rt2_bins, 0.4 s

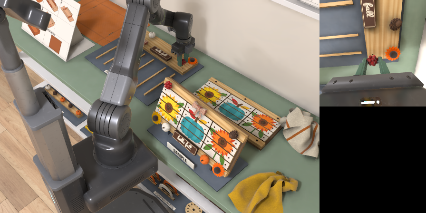R 605 256 70, 1 -1 -100, 99 11 1, 33. Base. Camera -300 -776 1229, 40 55 -73, 79 -61 -2

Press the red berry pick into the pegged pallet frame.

0 128 129 145 128 128 128 255 128 128 128
